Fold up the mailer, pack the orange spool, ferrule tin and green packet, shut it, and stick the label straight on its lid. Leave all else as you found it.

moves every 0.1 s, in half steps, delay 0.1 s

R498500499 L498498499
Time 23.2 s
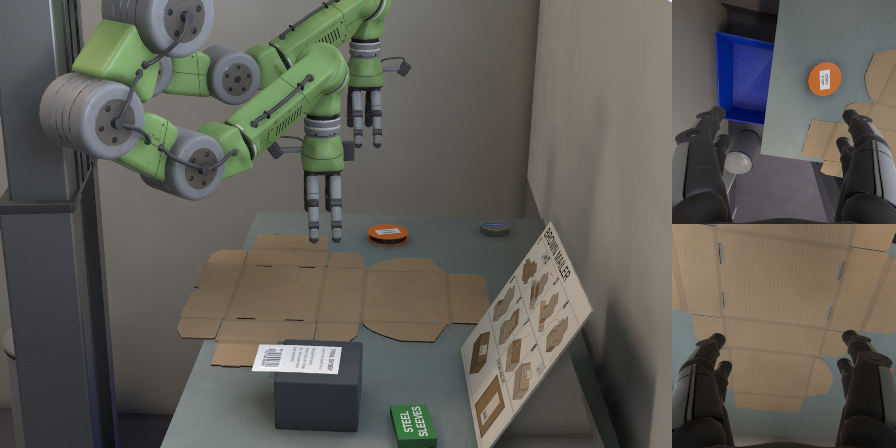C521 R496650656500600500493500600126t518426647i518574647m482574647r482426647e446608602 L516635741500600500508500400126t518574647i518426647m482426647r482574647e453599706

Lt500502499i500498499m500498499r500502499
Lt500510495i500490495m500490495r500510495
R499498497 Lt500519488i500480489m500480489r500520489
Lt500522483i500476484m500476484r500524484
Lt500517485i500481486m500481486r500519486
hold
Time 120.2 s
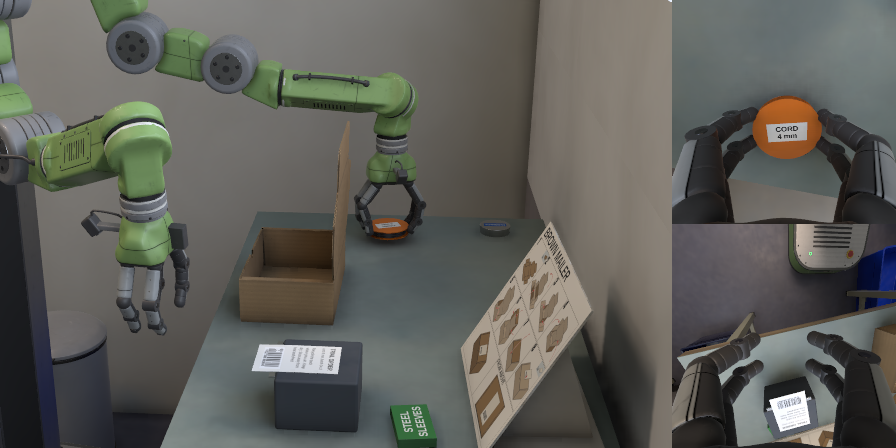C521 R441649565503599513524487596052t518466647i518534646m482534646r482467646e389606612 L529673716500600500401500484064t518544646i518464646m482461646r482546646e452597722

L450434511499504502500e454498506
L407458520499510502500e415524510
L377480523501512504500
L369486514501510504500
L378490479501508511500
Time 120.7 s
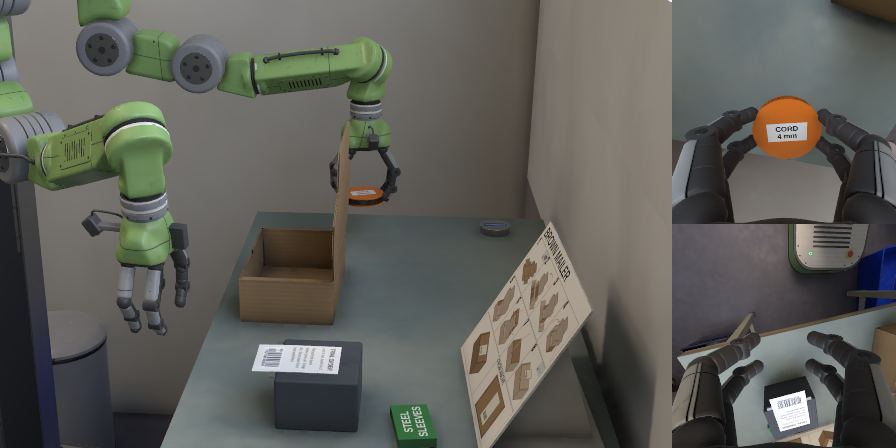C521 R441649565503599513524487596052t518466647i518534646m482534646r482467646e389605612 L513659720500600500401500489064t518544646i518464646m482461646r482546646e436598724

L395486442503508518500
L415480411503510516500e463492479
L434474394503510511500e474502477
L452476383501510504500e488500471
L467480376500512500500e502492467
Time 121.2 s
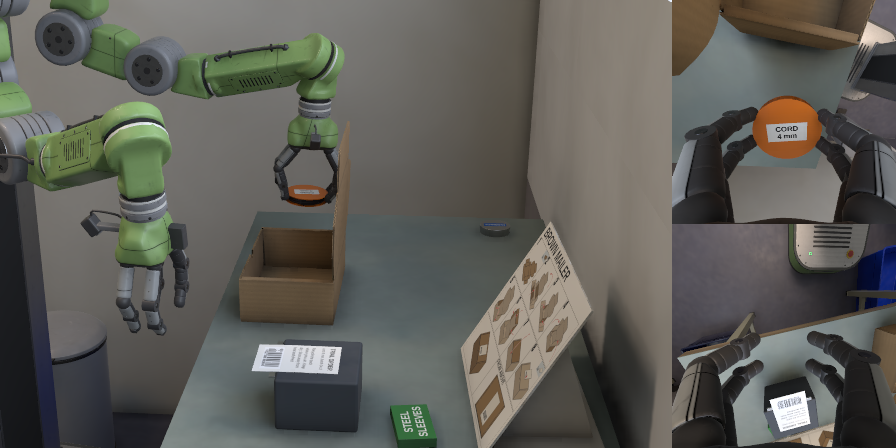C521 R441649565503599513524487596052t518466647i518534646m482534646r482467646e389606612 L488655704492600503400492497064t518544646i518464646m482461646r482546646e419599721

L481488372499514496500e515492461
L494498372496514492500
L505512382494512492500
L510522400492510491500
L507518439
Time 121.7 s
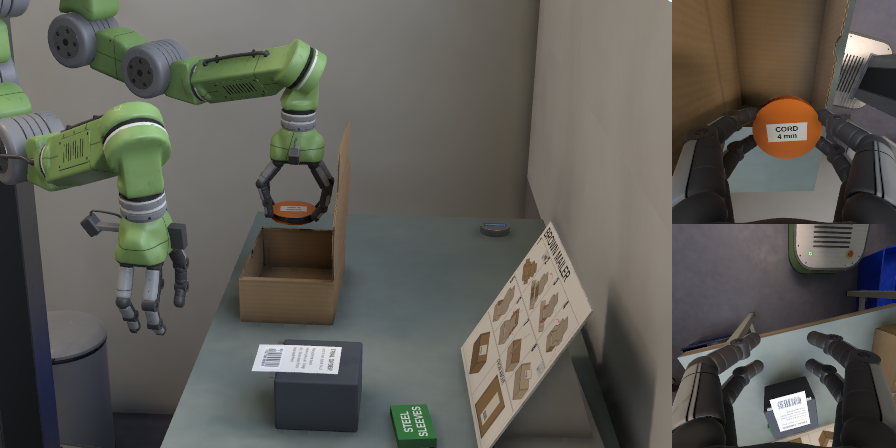C521 R441649565503599513524487596052t518466647i518534646m482534646r482467646e389606612 L485653673497600503400497508064t518544646i518464646m482461646r482545646e422598711

L501508477495502496500
hold
hold
hold
hold
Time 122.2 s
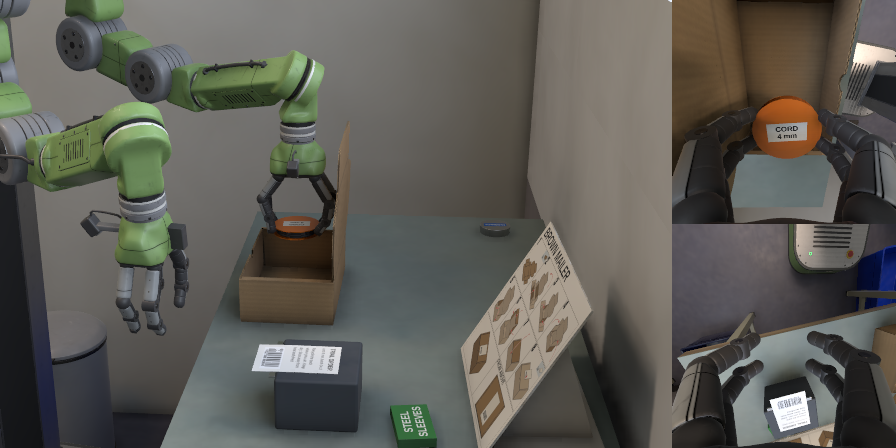C521 R441649565503599513524486596052t518466647i518534646m482534646r482467646e389606612 L486655665500600500401500510064t518544646i518464646m482461646r482545646e423599708

L499502502
hold
L499500504
hold
hold
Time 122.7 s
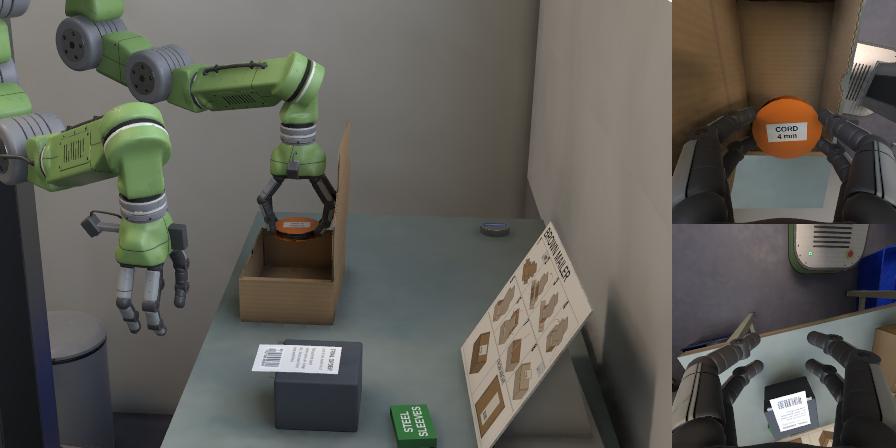C521 R441649565503599513524486596052t518466647i518534646m482534646r482467646e389606612 L486656665500600500401500510064t518544646i518464646m482461646r482545646e423600708

hold
L501518503
L501540503
L501560503
L501566503
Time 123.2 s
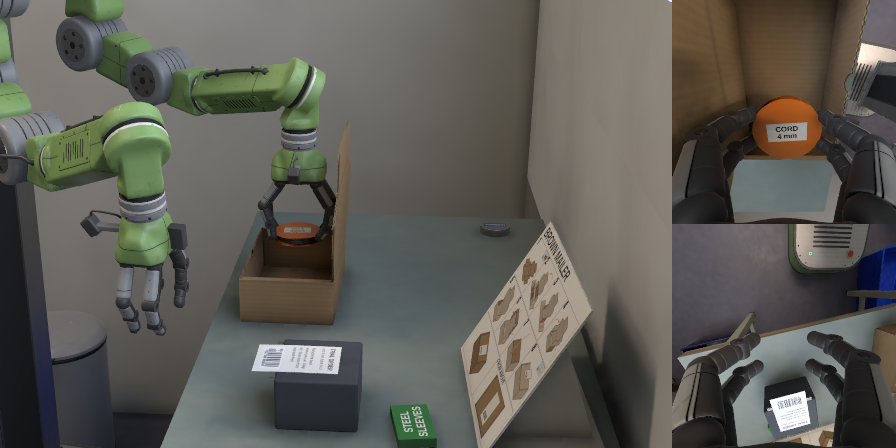C521 R441649565503599513524486596052t518466647i518534646m482534646r482467646e389606612 L487660665500600500401500510064t518544646i518464646m482461646r482545646e423601708

L499570502
L497568501
L497550501
L497528501
hold
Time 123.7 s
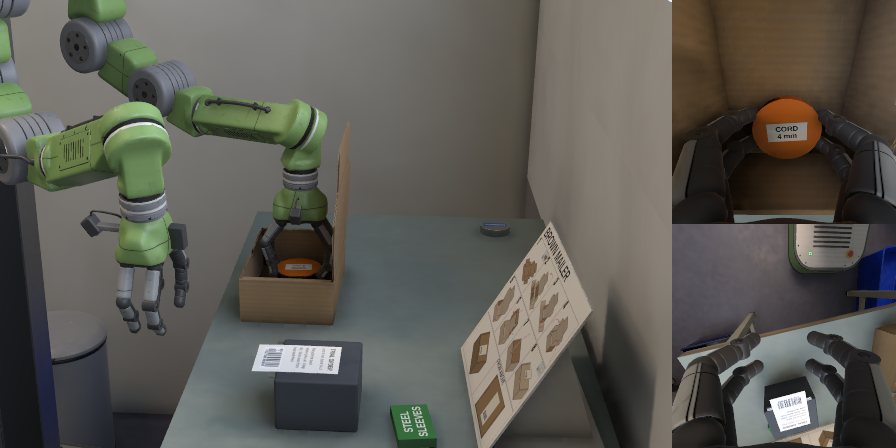C521 R441649565503599513524487596052t518466647i518534646m482534646r482467646e389606612 L487676665499600500401499510064t518544646i518464646m482461646r482545646e423607708

hold
hold
L499500502
Lt500492500i500512499m500513499r500485499
Lt500497500i500504500m500504500r500495500
Lt500501500i500499500m500499500r500501500
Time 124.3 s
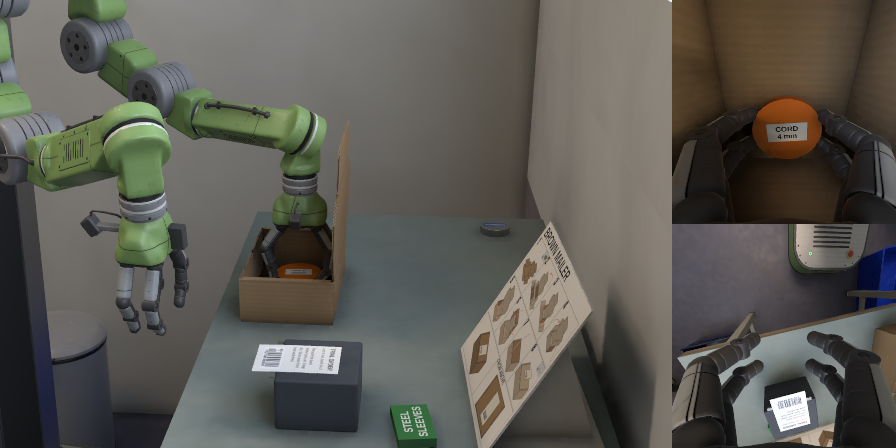C521 R441649565503599513524486596052t518466647i518534646m482534646r482467646e389606612 L487678665500600500401500510064t518544646i518463646m482461646r482546646e423608708

Lt500502500m500499500
Lt500502500i500499500m500499500r500502500
Lt500502500i500498500m500498500r500502500
Lt500505500i500493500m500493500r500505500
Lt500506500i500488500m500491500r500506500
Lt500503500r500503500
Li500494500r500499500
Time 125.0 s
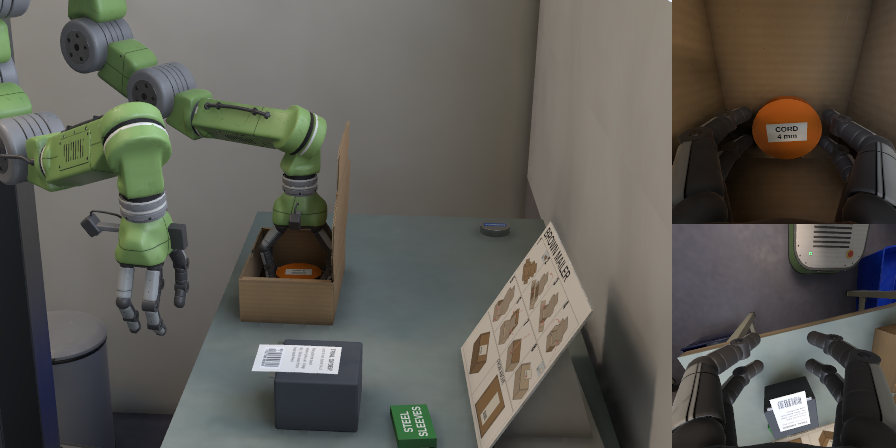C521 R441649565503599513524486596052t518466647i518534646m482534646r482467646e389606612 L487678665500600500401500510082t518551646i518453647m482452647r482552646e423608708

L499490502t500499500m500498500
L499452502
L497410501
L497390503
L492394510503500503500
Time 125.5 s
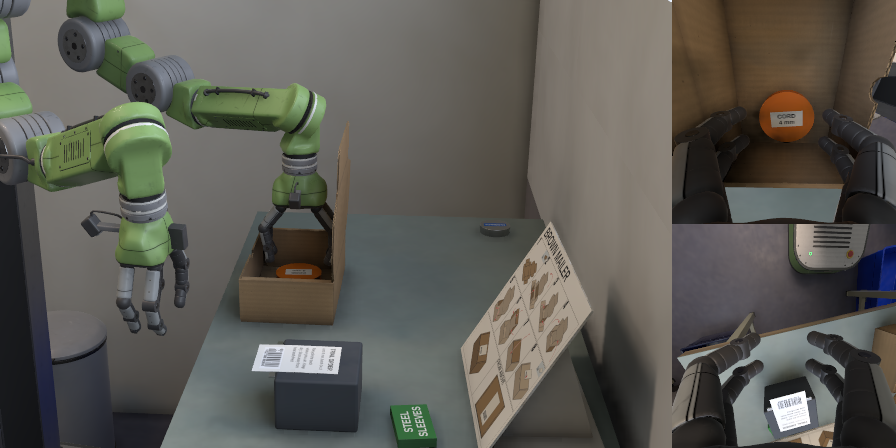C521 R441649565503599513524486596052t518466647i518534646m482534646r482467646e389606612 L487666665500600499401500510085t518550646i518450647m482450647r482551646e423605708

L480426542507500511500
L469464580509500518500
L475488616509500518500
L490492633505500516500
L502492642503500518500
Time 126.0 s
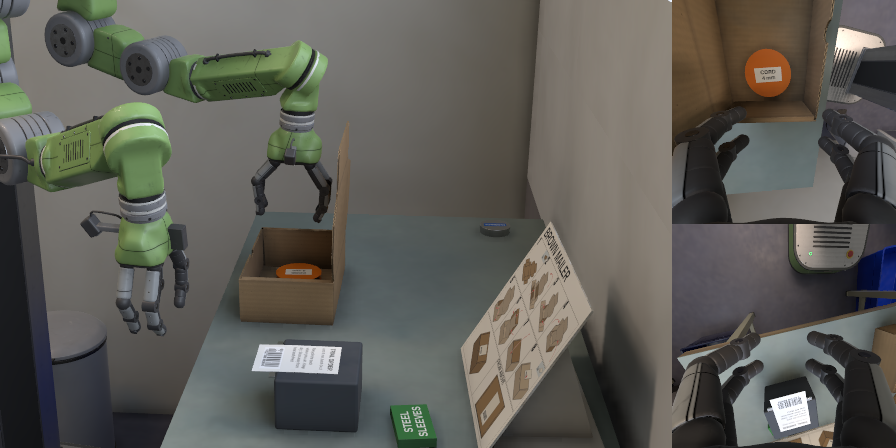C521 R441649565503599513524486596052t518466647i518534646m482534646r482467646e389606612 L482653682491599504401490510085t518550646i518450647m482450647r482551646e420597713

L511494640501500517500
L527494635499500510500
L546492629496500501500
L563492622496500488500
L573494617496500480500
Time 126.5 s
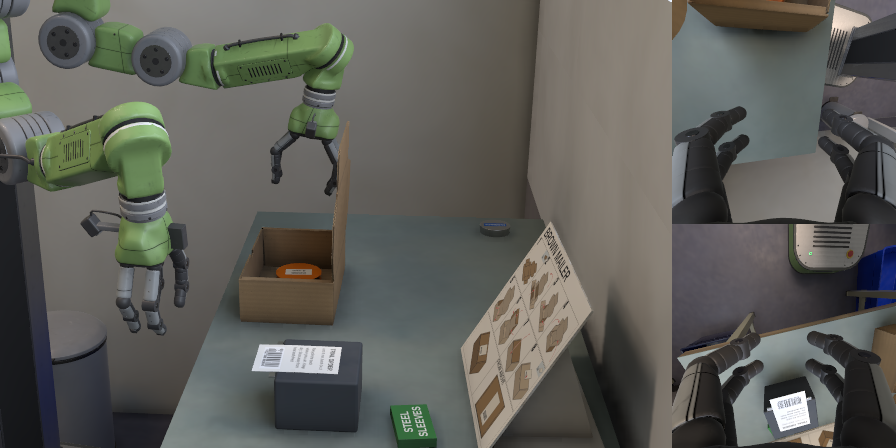C521 R441649565503599513524486596052t518466647i518534646m482534646r482467646e389606612 L489651716483599501402483510085t518550646i518450647m482450647r482551646e422595722

L575494617497500476500
L576494615501500479500
L581494605502500486500
L584496584503500490500
L557496550
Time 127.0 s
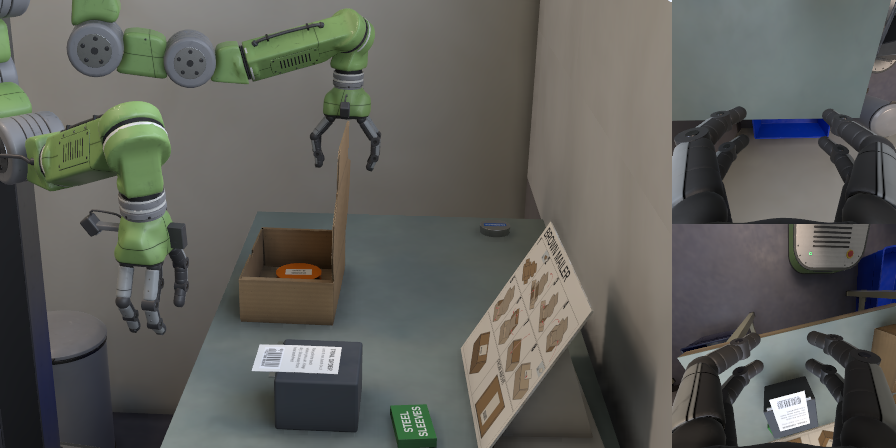C521 R441649565503599513524486596052t518466647i518534646m482534646r482467646e389606612 L510650743498600499401498510085t518550646i518450647m482450647r482551646e433597731

L523498520
hold
L496496501
hold
hold
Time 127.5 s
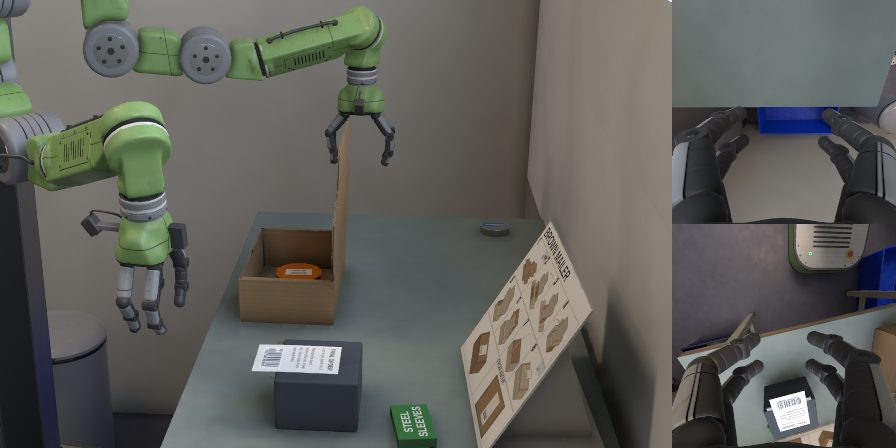C521 R441649565503599513524487596052t518466647i518534646m482534646r482467646e389606612 L515650747500600500401500510085t518550646i518450647m482450647r482551646e440596734

hold
L500498500
hold
hold
hold
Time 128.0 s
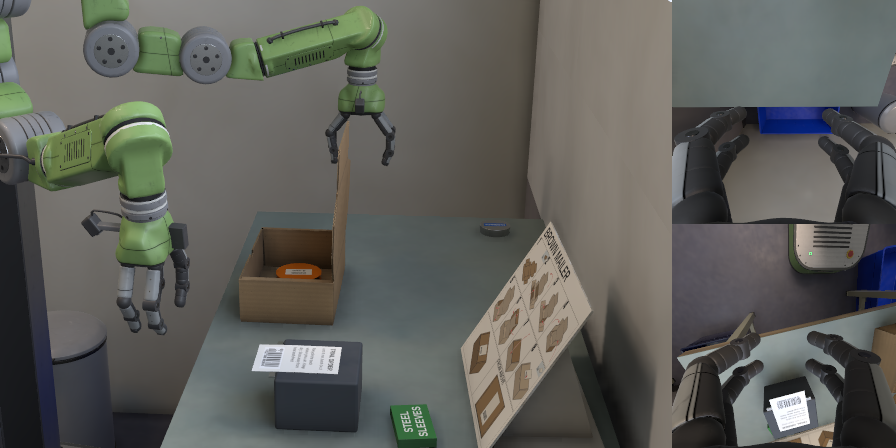C521 R441649565503599513524487596052t518466647i518534646m482534646r482467646e389606612 L515650747500600500401500510085t518550646i518450647m482450647r482551646e440596734

B503500499
B511499495
B522498489
B533497483
B541497479
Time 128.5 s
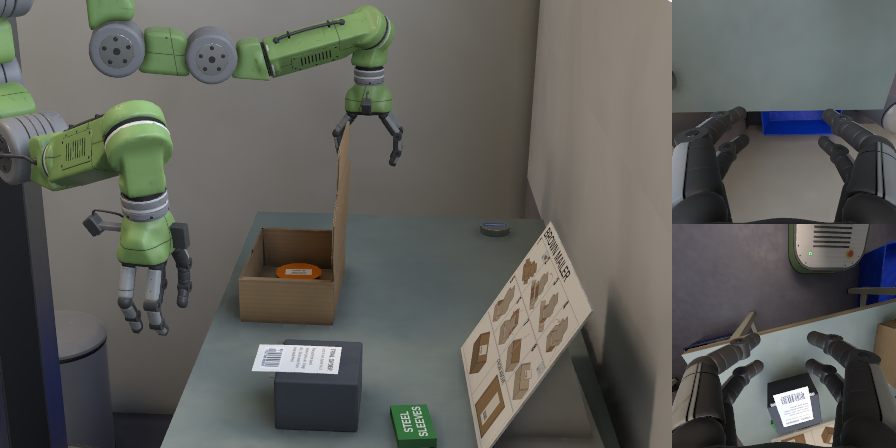C521 R443648562504599513526487596052t518466647i518534646m482534646r482467646e392606610 L521649743500600500401500512085t518550646i518450647m482450647r482551646e445596731

L506504496 B548496476
B553496474
B554496473
B552496474
B547496476
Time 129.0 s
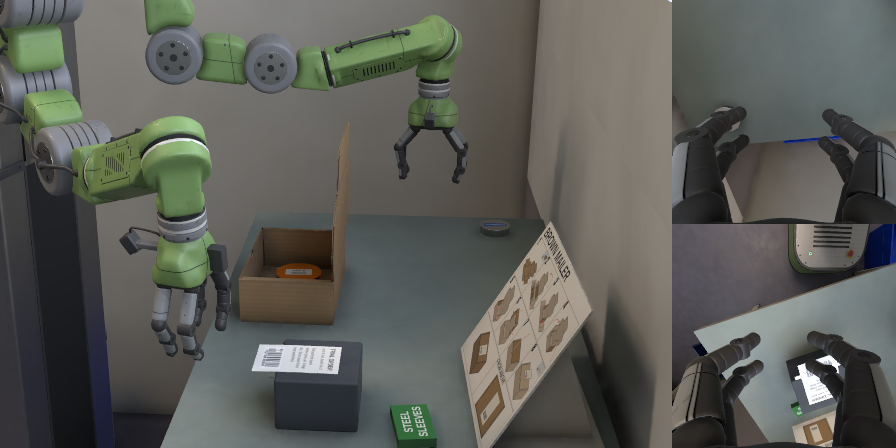C521 R457649546504599513535487593052t518466647i518534646m482534646r482467646e409606600 L551650719500600500402500521085t518550646i518450647m482450647r482551646e472596716

B540496479
B531497483
B521499489
B510500495
hold
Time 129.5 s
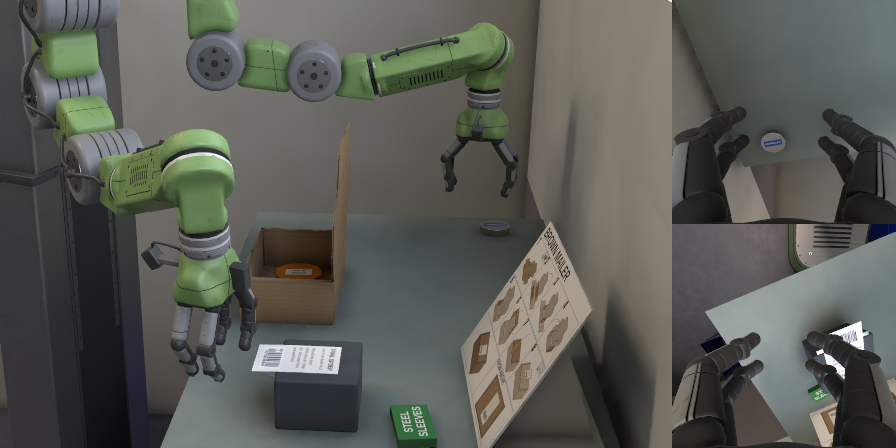C521 R465650535505599513540486590052t518466647i518534646m482534646r482467646e420606591 L569650702500600501404499527085t518550646i518450647m482450647r482551646e491596702

hold
hold
hold
hold
hold
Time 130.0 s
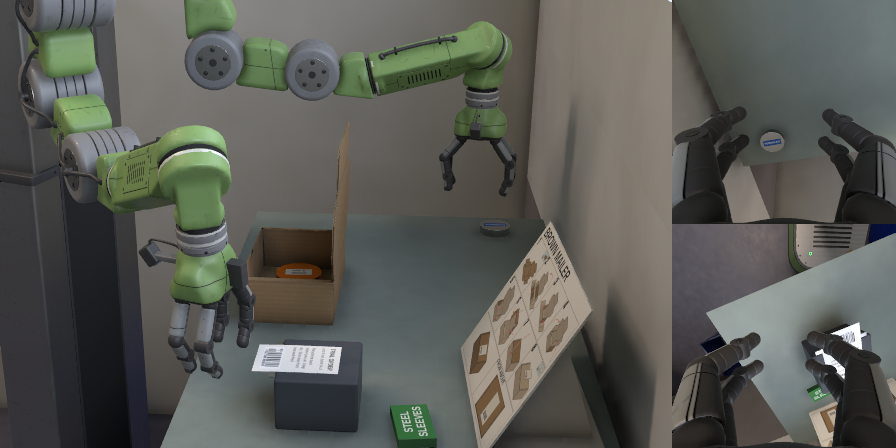C521 R464649535505599512540487591052t518466647i518534646m482534646r482467646e421606591 L568650702500600500404500527085t518550646i518450647m482450647r482551646e492596702

hold
hold
hold
hold
L523512539500478500500
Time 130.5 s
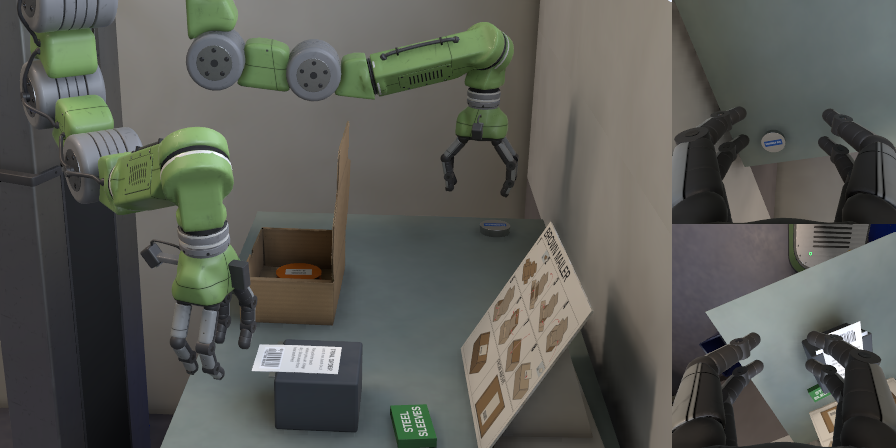C521 R464649535505599512540487590052t518466647i518534646m482534646r482467646e421606590 L568650702500600500404500527085t518550646i518450647m482450647r482551646e492596702

L547524576500458500500
L556532598500448500500
L549534596501450498500
L534542576501462498500
L518552548501476498500
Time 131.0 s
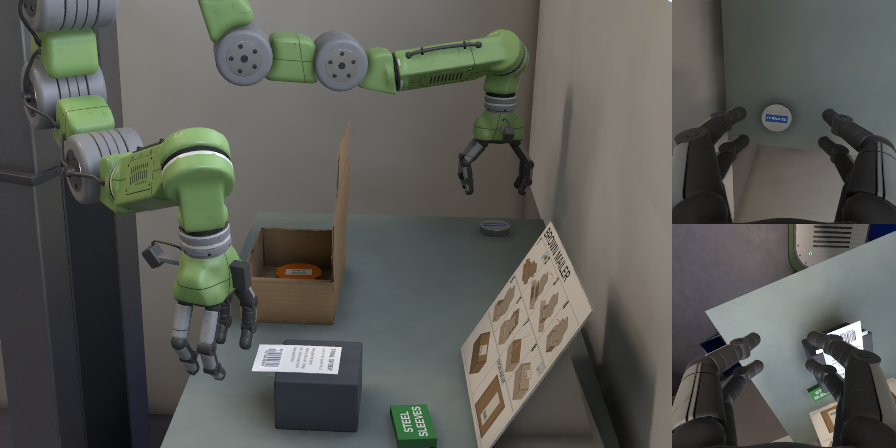C521 R465649535505599512540487590052t518466647i518534646m482534646r482467646e421606590 L580657721499600500400499492085t518550646i518450647m482450647r482551646e502593709

L508566521501488498500
L500568506
L497546501
hold
hold
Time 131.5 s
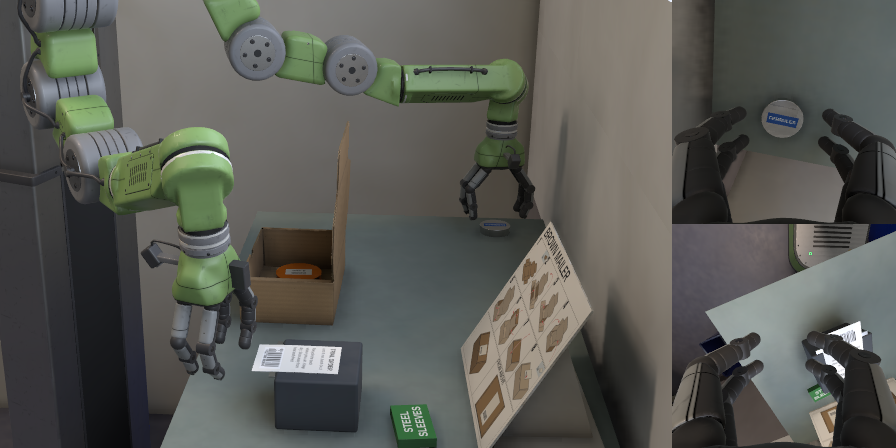C521 R465649535505599512540487590052t518466647i518534646m482534646r482467646e421606590 L581671726499600500401499484085t518550646i518450647m482450647r482551646e507596712

L496498499
hold
hold
hold
L496498499
hold
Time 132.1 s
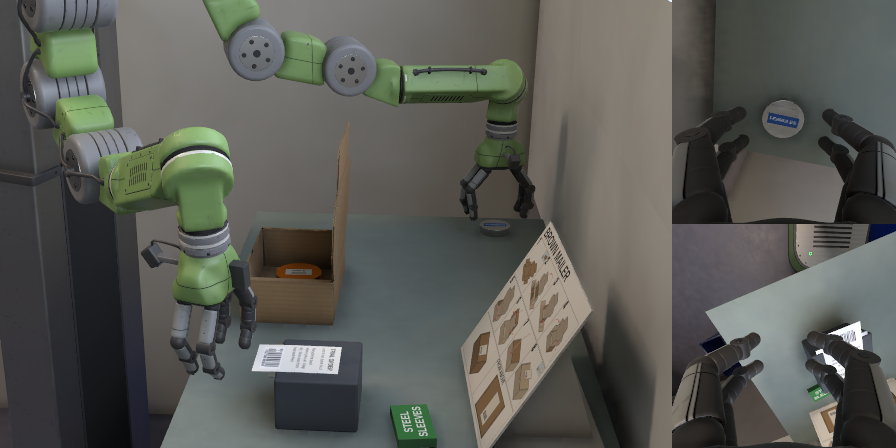C521 R465649535505599512540487590052t518466647i518534646m482534646r482467646e421606590 L581671726500600500401500484085t518550646i518450647m482450647r482551646e506596712

hold
hold
L499518502t500494500i500505500m500506500r500494500
L501536504t500489500i500511500m500511500r500488500
L499538504t500489500i500512500m500512500r500488500
L501526503t500493500i500512500m500512500r500488500
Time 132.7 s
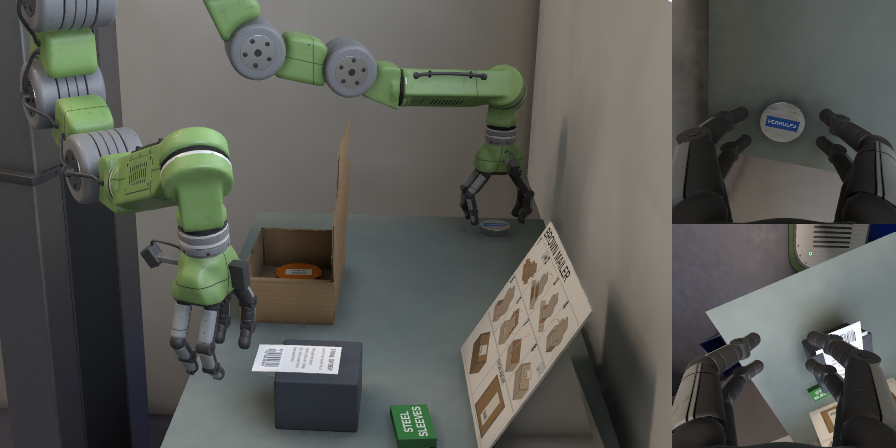C521 R464649535505599512540487590052t518466647i518534646m482534646r482467646e421606590 L581675726499600500401499484075t518545646i518454647m482455647r482546646e507597712

Lt500495500i500512500m500512500r500488500
L497502501t500491500i500512500m500512500r500488500
L496498499t500488500i500511500m500511500r500489500
Lt500488500i500501500m500500499r500501500
Lt500500499i500506498m500506498r500494498
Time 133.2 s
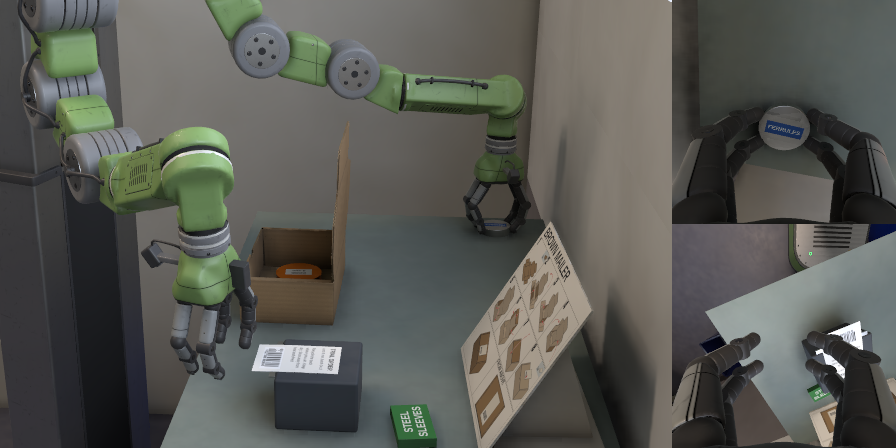C521 R465649535505599512540487590052t518466647i518534646m482534646r482467646e421606590 L582678726500600500401500484045t518531647i518470647m482470647r482531647e508598712

Lt500497498i500514496m500514496r500487497
Lt500492497i500521494m500520495r500481495
Li500518496m500518496
L497492501i500516496m500516496
L498464499r500482496
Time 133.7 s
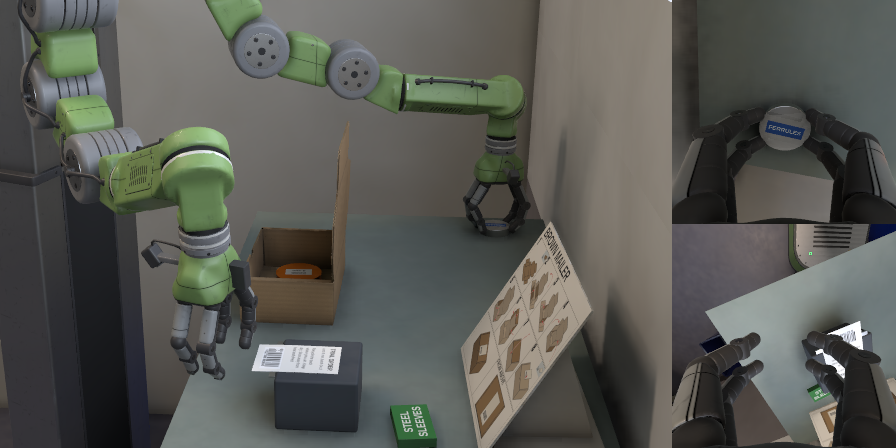C521 R465649535505599512540487590052t518466647i518534646m482534646r482467646e421606590 L582678726499600500401499484043t519531646i518472646m482472646r482531646e508598712

L498432499
L498414499
L496418501
L497446501e500486500
hold
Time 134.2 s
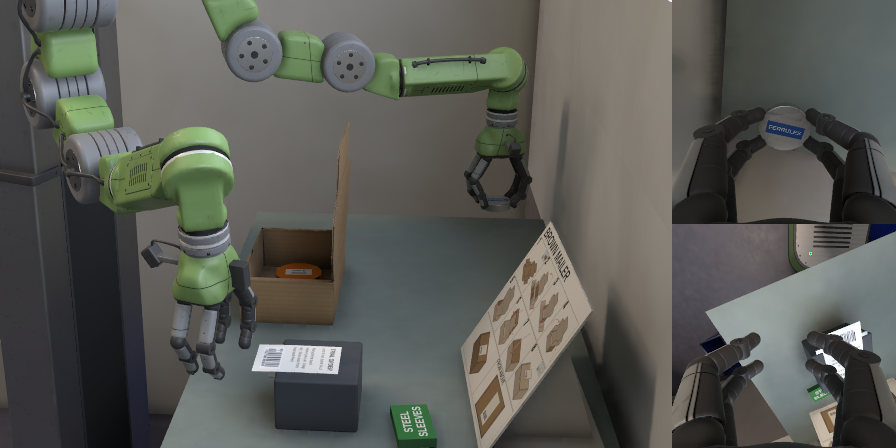C521 R464649535505599512540487590052t518466647i518534646m482534646r482467646e421606590 L582663726500600500401500484043t519531646i518472646m482472646r482531647e506594712

hold
hold
hold
hold
Lr500481495 B499498503
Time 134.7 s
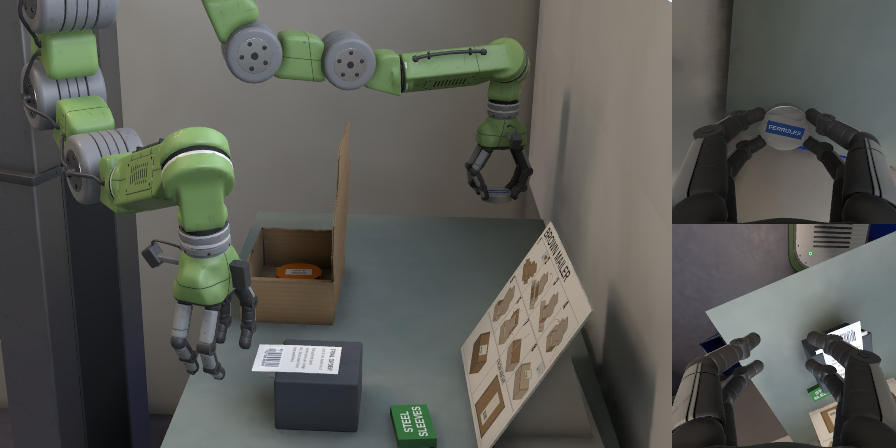C521 R465649535505599512540487591052t518466647i518534646m482534646r482467646e421606590 L582661726500600500401500484043t519531646i518472646m482472646r482531647e506594712

B496491513
B491482527
B486472542
B482463554
B480455564
